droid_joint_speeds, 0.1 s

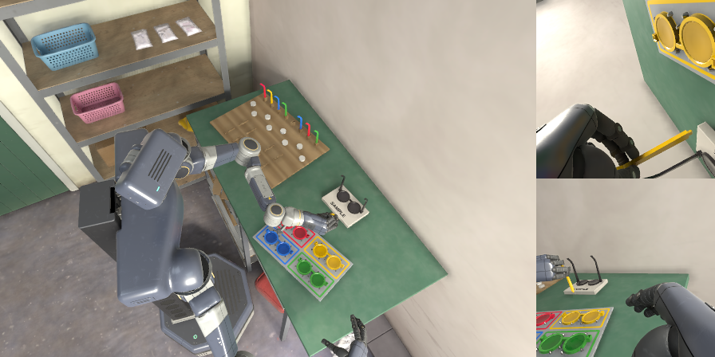R joints 70 63 -54 43 118 -97 -38, 480 -424 130, -10 80 -59, 91 31 27, 96, tips 15 -12 123, 21 106 124, 4 106 125, -13 107 122, -28 104 102. L joints 11 66 -93 91 -11 -65 5, 600 -49 141, 89 37 -27, -37 93 2, 2, tips 15 -36 124, 23 -54 125, 6 -52 125, -10 -40 63, -22 -39 57. Torso joints 577. Base. Camera 214 -544 1274, 14 53 -83, 97 -26 0

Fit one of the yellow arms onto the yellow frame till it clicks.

[0.01, 0.01, 0.01, 0.03, 0.01, 0.00, 0.04, 0.00, 0.000, 0.000, 0.000, 0.000, 0.000, 0.000, 0.000, 0.000, 0.000, 0.000, 0.000, 0.000, 0.000, 0.000, 0.000, -0.89, 0.12, 0.20, -0.71, 0.09, -0.12, 0.12, 1.00, 0.000, 0.000, 0.000, 0.000, 0.000, 0.000, 0.000, 0.000, 0.000, 0.000, 0.000, 0.000, 0.000, 0.000, 0.000, -0.015, 0.000, 0.000, 0.00]
